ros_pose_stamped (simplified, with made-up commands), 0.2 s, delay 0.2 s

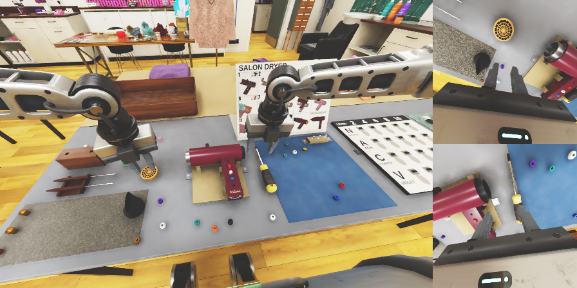R 396 -186 110, 1 0 -100, -10 -99 0, 56. L 367 154 122, 0 0 -100, 25 -97 0, 27. Base. Head -8 47. Camera 119 -11 454, 68 -9 -73, -13 -99 0
right_pose: {position: {x: 0.3956, y: -0.1862, z: 0.1103}, orientation: {x: -0.999, y: 0.050, z: -0.003, w: 0.002}}
right_gripper: {position: 0.0563}
left_pose: {position: {x: 0.3667, y: 0.1543, z: 0.1222}, orientation: {x: 0.992, y: 0.125, z: 0.001, w: 0.002}}
left_gripper: {position: 0.0268}
base: {forward: 0.0000, left: 0.0000, turn_left: 0.000}
head: {pan: -0.135, tilt: 0.821}

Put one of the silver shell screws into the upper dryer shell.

right_pose: {position: {x: 0.4211, y: -0.2944, z: 0.1133}, orientation: {x: -0.987, y: 0.161, z: 0.001, w: 0.000}}
right_gripper: {position: 0.0203}
left_pose: {position: {x: 0.3666, y: 0.1545, z: 0.1219}, orientation: {x: 0.992, y: 0.125, z: 0.002, w: 0.002}}
base: {forward: -0.0001, left: 0.0000, turn_left: 0.000}
